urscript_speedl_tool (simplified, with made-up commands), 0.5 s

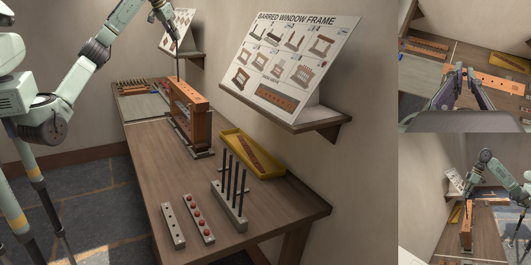R -109 135 1211, 40 87 30, 61 0 -80, 9. Base. Camera 622, 0 48 88, 100 0 0

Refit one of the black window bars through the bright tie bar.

speedl(in_tool([-0.032, -0.001, 0.053, 0.00, 0.00, 0.00]), a=5)
rq_move(255)
set_base([0.000, 0.000, 0.000])
